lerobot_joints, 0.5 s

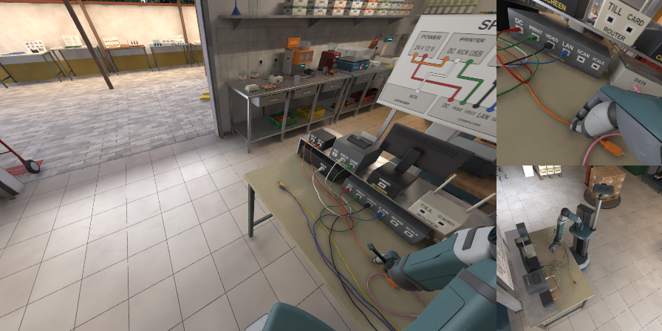R joints 16 33 135 -26 27, 498 -92 14, 13 25 -96, 80 -60 -5, 0, tips 15 43 124, 17 52 125, 6 43 70. Torso joints 657. Base. Head 32 42. Camera 10 218 766, 63 40 -67, 54 -84 0
{"j1.pos": 15.5, "j2.pos": 32.9, "j3.pos": 135.4, "j4.pos": -25.8, "j5.pos": 27.2, "grip.pos": 0, "thumb_x.pos": 15.1, "thumb_y.pos": 42.5, "thumb_z.pos": 123.9, "index_x.pos": 16.6, "index_y.pos": 51.7, "index_z.pos": 125.2, "middle_x.pos": 6.2, "middle_y.pos": 43.4, "middle_z.pos": 70.1, "t1.pos": 656.9, "forward.pos": 0.0, "left.pos": 0.0, "turn_left.pos": 0.0, "pan.pos": 32.3, "tilt.pos": 42.0}

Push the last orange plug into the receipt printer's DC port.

{"j1.pos": 14.6, "j2.pos": 33.2, "j3.pos": 135.0, "j4.pos": -25.6, "j5.pos": 27.6, "grip.pos": 0, "thumb_x.pos": 16.3, "thumb_y.pos": 55.3, "thumb_z.pos": 119.0, "index_x.pos": 18.6, "index_y.pos": 38.5, "index_z.pos": 120.4, "middle_x.pos": 6.2, "middle_y.pos": 43.5, "middle_z.pos": 64.4, "t1.pos": 656.8, "forward.pos": 0.0, "left.pos": 0.0, "turn_left.pos": 0.0, "pan.pos": 32.3, "tilt.pos": 42.0}
